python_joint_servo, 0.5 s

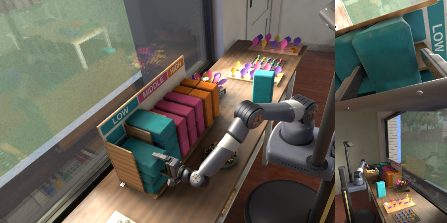R joints -63 72 51 78 -67 35, 553 537 203, 100 -1 -6, 6 0 100, 99. Torso joints 576. Base. Camera -43 1099 1094, 52 -61 -60, -82 -55 -16
arm.servo_j([-1.105, 1.252, 0.896, 1.361, -1.163, 0.605])
arm.gripper.move(0.099)
torso.move(0.576)
base.move(0.000, 0.000, 0.000)

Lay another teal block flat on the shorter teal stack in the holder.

arm.servo_j([-1.157, 1.215, 0.975, 1.377, -1.213, 0.640])
